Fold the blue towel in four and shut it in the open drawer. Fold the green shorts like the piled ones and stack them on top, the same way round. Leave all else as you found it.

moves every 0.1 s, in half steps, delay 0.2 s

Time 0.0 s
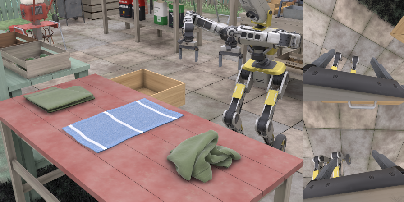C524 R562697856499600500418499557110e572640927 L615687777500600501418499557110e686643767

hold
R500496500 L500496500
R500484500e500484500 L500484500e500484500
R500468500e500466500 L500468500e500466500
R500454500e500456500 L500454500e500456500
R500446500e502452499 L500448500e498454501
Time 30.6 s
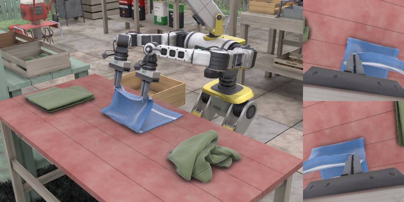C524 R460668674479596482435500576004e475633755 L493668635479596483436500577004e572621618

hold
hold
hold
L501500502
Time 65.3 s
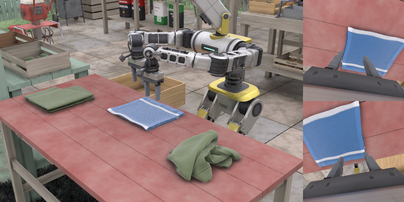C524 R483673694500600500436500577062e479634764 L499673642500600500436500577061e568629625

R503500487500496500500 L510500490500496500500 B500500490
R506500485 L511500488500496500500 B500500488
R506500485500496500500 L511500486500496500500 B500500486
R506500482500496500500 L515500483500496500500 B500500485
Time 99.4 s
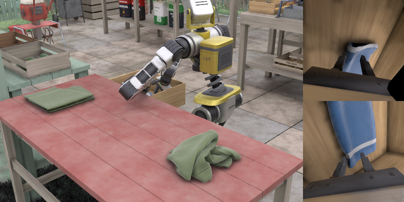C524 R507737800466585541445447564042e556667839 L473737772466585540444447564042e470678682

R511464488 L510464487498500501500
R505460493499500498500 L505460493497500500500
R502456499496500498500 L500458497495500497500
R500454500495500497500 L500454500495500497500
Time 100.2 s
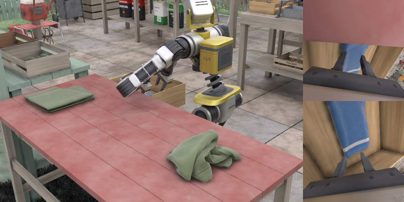C524 R509719797468587536442452566042e556659843 L476719768468587537443452566042e466672682

R501450504491500492500 L500450503491500492500
R501450507491500492500 L498450504491500492500
R501452507491500492500 L497452505491500492500
R502454509491500492500 L498454507490500490500
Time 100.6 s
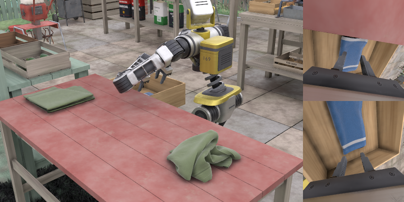C524 R509707798473591531440459569042e557652846 L476707769473591531441459569042e462668687

R502456512491500492500 L498456507491500492500
R503458513491500492500 L496458508492500493500
R502460512492500493500 L496460508492500493500
R502466512493500495500 L496464508492500493500
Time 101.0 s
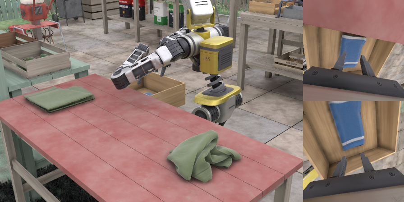C524 R510697800478595524438468571042e560648849 L475697770479595525438467572042e459666694

R502470512495500494500 L498470507493500495500
R501482507 L498482504
hold
hold
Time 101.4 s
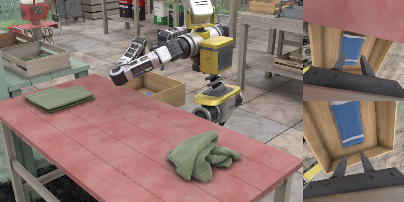C524 R510690803483596520436474573042e561645850 L475690772483597520437474573042e457664700

hold
R505500509494500502497 L500492500497506500500e495484507
R510500515491500505496 L500482500494512499500e489474506
R512502521488498504500 L500476503494514499500e489472509
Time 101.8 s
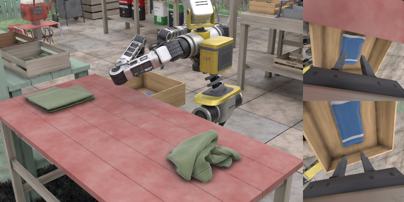C524 R511690803482597518437475573040e563645851 L474689772483597519438475575042e457663700

R510504522487498506497 L498474501494516502503e490472510
R512502524487498506500 L498474501494516502500e489470506
R513502523487498506497 L498474501493518501504e489462506
R513504523485498507500 L498472501493518501500e489460506
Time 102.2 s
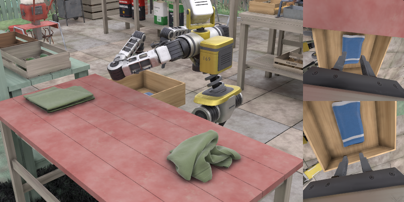C524 R513690808478597509437479574035e573647857 L474683772485597517448478582045e454656702

R512506524485500507497 L498472501493520501500e491460505
R512506524484500505500 L497472503493520501500e493460508
R512506524484498505497 L497472503493520501503e494462505
R512508524483498508500 L498474504493522501500e495460507
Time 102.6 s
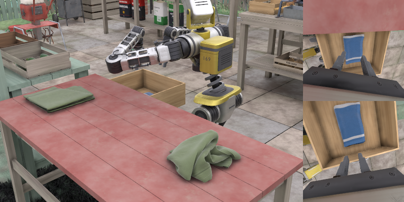C524 R516691813473596497437485576029e586650860 L474677772486598514461482590046e453647703

R512508524483498508497 L498474504493522501500e495464504
R510508522482498507500 L495474504494522502500e497466503
R509508524482498507497 L495476504495522504500e497464500
R509510524482498507500 L494476505498524504500e502464499
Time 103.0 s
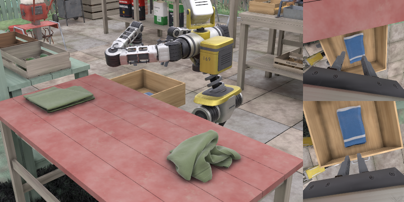C524 R519693819468593484436491576023e599653862 L473671773487599511477486596049e452639705

R509510521482498509496 L495476507498524504500e500468497
R508512519482498509500 L495478507497524505500e501474504
R507510518483498508497 L493476508497524505500
R505514519485500510500 L493478508498524504500e501480502
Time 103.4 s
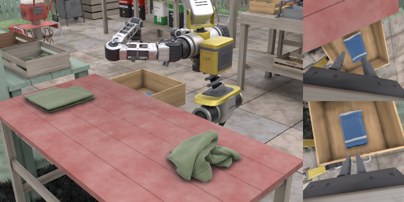C524 R521695823463588471435498576016e610654861 L472666775486598511496488599049e452632705

R505516522486500514497 L493478508498524504503e503474500
R505520522487500516500 L492478509498524507500e503478503
R504522520487500516500 L492478509498524507500
R504526517487500516500 L492480509498522504500
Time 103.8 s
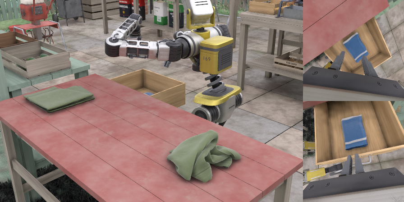C524 R522699828455580461435500576010e618656859 L470661776484598513515490598052e452627706

R504528517489500514497 L492480509498522504500
R503530516487502513500 L492482509497524505500
R500530513487502513495 L492482509497524505500e503482503
R498532510489500514500 L492484509498522504500
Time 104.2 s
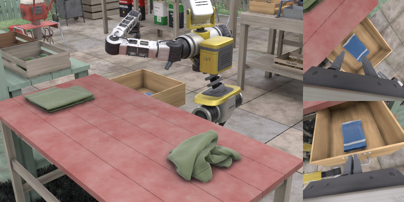C524 R523705831446571454435500576004e624659857 L469657778483598514533492594052e453626707

R498530507489500514500 L492486509498520504500
R497530503490500510500 L490488510498520504500
R496532501493500508500 L490488510498520504503
R494534499495500507500e493516495 L492488509498520504500
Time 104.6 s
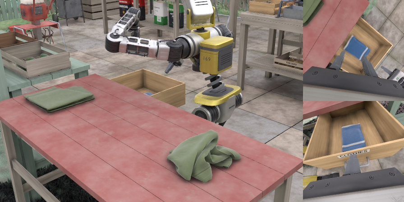C524 R522712833440561448435500576000e626663854 L467653781482597515548495588052e453623708

R496534498497500505500 L492488509498518504500
R495534497497500505500 L492490509498518504500
R495534497497500505500 L492492509498516504500
R493532495495500504500 L493494508498516504500
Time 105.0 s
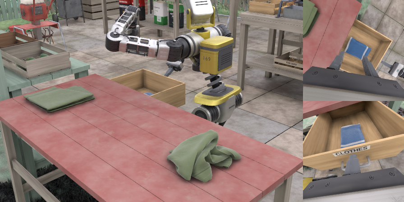C524 R521719833437556446435500576000e624668853 L465651783482597516561498580055e453622710

R495530494495500504500 L495494507500514503500
R497518497 L497496505500508503500
hold
R500500500 L500500500500500500500
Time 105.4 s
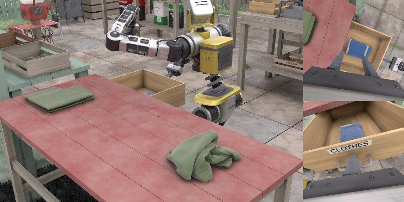C524 R520725832436553444434500575000e623672851 L464650784481597517568500573055e453622711

hold
R499500498
R496500495
R492498493
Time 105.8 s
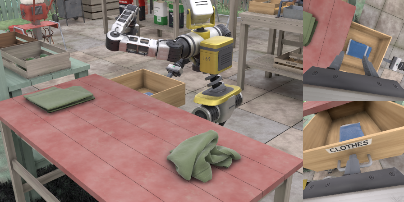C524 R520725832436553444434500576000e623672851 L464650784481597517568500573055e453622711

R492498493
R492500493
R491500492
R491500492
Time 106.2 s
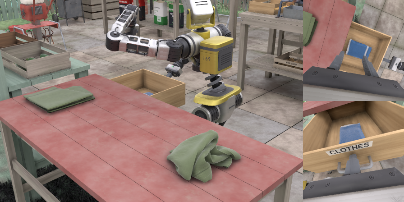C524 R519725830436553444434500575000e621673851 L464650784481597517568500573055e453622711

R486500489
R479500481
R473500476
R471500474
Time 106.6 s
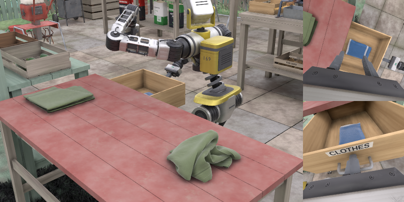C524 R517725829436553445435500576000e620673851 L464650784481597517568500573055e453622711

R470500473
R467500472
R466500471e471506503
R466500471
